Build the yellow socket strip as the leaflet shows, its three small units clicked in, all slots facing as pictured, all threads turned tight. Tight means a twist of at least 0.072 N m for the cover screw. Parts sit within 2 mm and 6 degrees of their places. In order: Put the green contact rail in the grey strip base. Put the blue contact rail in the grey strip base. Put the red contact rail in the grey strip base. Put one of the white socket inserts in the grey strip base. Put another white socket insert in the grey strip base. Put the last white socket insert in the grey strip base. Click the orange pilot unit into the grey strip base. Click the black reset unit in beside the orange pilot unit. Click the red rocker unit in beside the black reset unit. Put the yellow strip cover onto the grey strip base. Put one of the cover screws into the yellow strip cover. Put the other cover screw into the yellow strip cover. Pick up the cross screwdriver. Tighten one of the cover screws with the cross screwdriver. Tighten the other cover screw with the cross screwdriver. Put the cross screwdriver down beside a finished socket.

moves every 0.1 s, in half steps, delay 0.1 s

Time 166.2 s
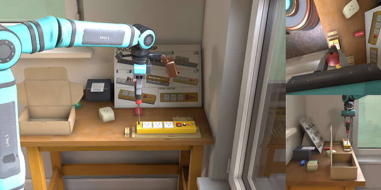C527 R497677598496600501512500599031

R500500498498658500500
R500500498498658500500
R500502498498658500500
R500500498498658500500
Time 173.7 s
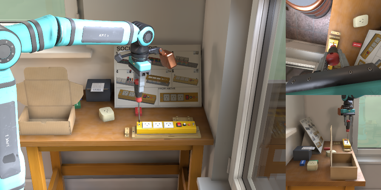C527 R497675598497600498449500586031

R498510498500424502500
R500514498
R500514498500510502500
R500510498500566500500
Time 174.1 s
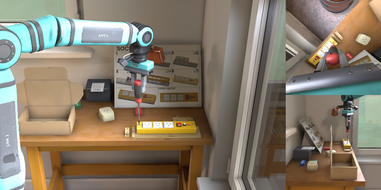C527 R497676598498600497414500551031

R498504498500612500500
R498500498500640500500
R498502500500652500500
R498502500498656500500
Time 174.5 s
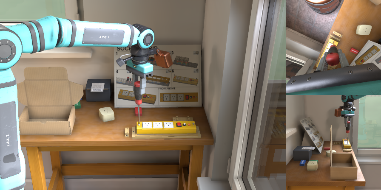C527 R497677598496600498442499582031

R498502500498658500500
R498500500498658500500
R500500498498658500500
R500500498498658500500
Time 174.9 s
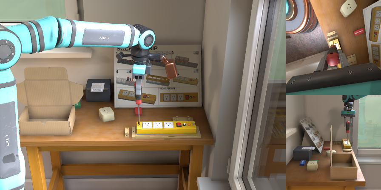C527 R497677598496600501520500598031

R500500498498658500500
R500500498498658500500
R500500498498658500500
R500500498498654500500
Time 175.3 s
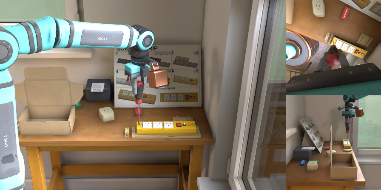C527 R497677598498600504586500552031

R502500498498652502500
R500500498498650502500
R500496498498618502500
R500486498498552500500
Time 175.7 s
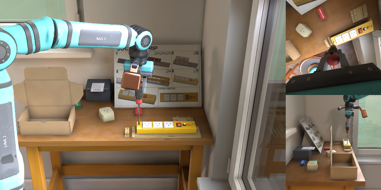C527 R497677598501600505597500474031

R498478498498476500500
R498478498500414500500
R498484498500378500500
R498492498500360500500
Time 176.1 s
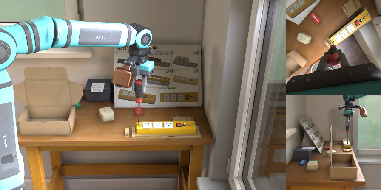C527 R497675598500600504596501473031

R498496500500354498500
R496496501500348498500
R496498499502346498500
R496498499502344500500
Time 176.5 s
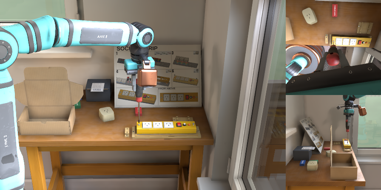C527 R497675598498600503593500538031

R498498498500342500500
R498496498500342500500
R498496498500342500500
R498496498502342500500
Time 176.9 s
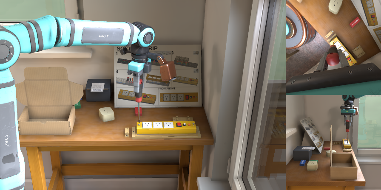C527 R497675598496600500526501597031

R498496498502342500500
R498496498502342500500
R498498498500342500500
R498498498500366500500
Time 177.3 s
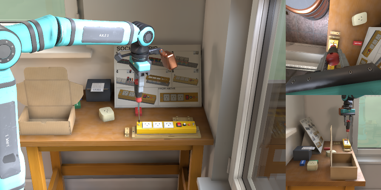C527 R497675598497600498455500589031

R498498498500410500500
hold
R500496498
hold
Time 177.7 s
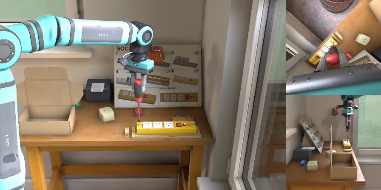C527 R497675598498600497414500550031

R500496498500496500500
hold
hold
hold
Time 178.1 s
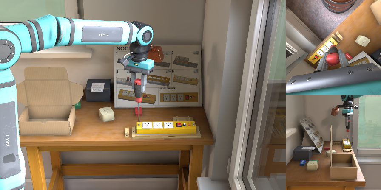C527 R497675598498600497412500548031

hold
R498502500
R498508500
R498514500
R500516500500508500500
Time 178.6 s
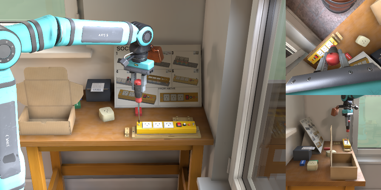C527 R497676598498600497412500547031

R500512498500546500500
R500508498500590500500
R498502498500628500500
R498502500500646498500
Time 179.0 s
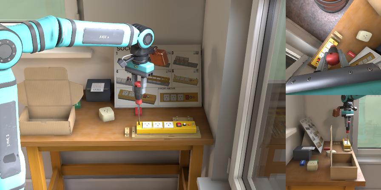C527 R497677598497600498433499574031

R498502500498654498500
R500502500498656498500
R500502500500658500500
R500502498500658498500
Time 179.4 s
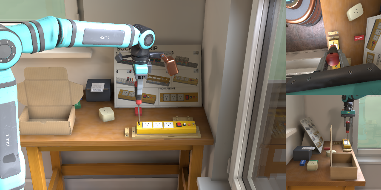C527 R497677598496600500497500600031

R500502498498658498500
R500502498498658498500
R502502498498658500500
R502500498498658500500
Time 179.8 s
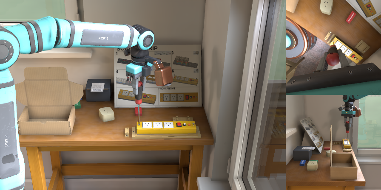C527 R497677598497600503572500570031

R502502498498656500500
R500502498498654500500
R499502496498652500500
R499500496498646500500
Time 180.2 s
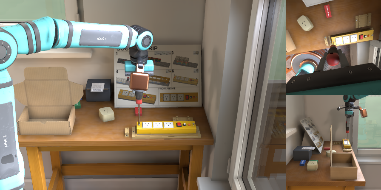C527 R497677598500600505600500496031

R499492496498592500500
R500482498498522500500
R500478498498448500500
R498480498500398500500
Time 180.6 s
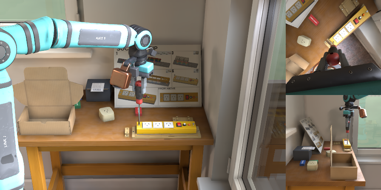C527 R497676598502600504589500454031

R498488498500368500500
R498492500500354500500
R498496500500348498500
R498496500500346498500
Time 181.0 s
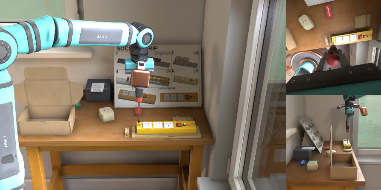C527 R497675598499600504598501518031

R496498499500344500500
R496498499500342500500
R496498499502342500500
R498498498502342500500
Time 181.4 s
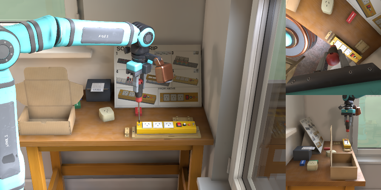C527 R497675598496600501545501589031

R498496498502342500500
R498496498500342500500
R498496498500342500500
R498496498500344500500
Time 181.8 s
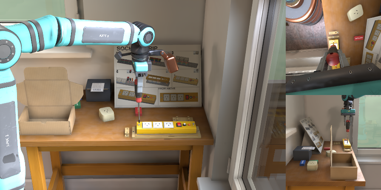C527 R497675598497600498465501594031

R498500498502364500500
R498506498502392502500
R498512498500428500500
R500516498500462500500
